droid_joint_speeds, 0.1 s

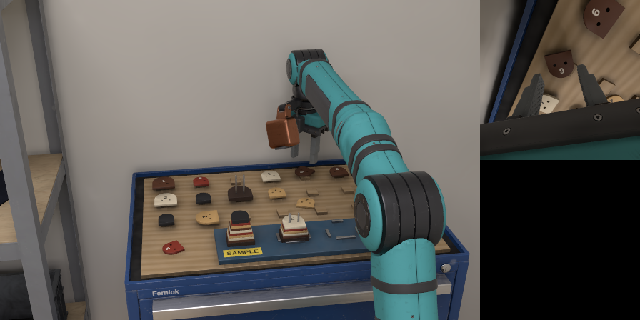R joints -25 19 69 0 92 -130, 772 327 65, 0 0 -100, -43 -90 0, 47. Base. Camera -551 118 705, 86 24 -44, 27 -96 -1

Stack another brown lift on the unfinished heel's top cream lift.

[0.01, 0.00, 0.19, 0.00, -0.18, -0.01, 0.57, 0.000, 0.000, 0.00]
